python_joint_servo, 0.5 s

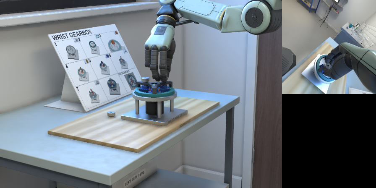R joints 3 8 94 39 -111 -97, 465 90 146, -1 1 -100, -26 97 1, 22, tips 19 36 148, 31 77 150, 8 77 149, -13 48 79. Torso joints 820. Camera -422 1288 451, 62 -75 -24, -78 -63 -2
arm.servo_j([0.061, 0.145, 1.643, 0.672, -1.941, -1.691])
arm.gripper.move(0.022)
arm.move_thumb(0.019, 0.036, 0.148)
arm.move_index(0.031, 0.077, 0.150)
arm.move_middle(0.008, 0.077, 0.149)
arm.move_ring(-0.013, 0.048, 0.079)
torso.move(0.820)

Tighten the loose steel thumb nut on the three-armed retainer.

arm.servo_j([0.100, -0.001, 1.819, 0.664, -1.695, -1.335])
arm.gripper.move(0.002)
arm.move_thumb(0.021, 0.056, 0.143)
arm.move_index(0.029, 0.067, 0.147)
arm.move_middle(0.007, 0.068, 0.147)
arm.move_ring(-0.013, 0.048, 0.075)
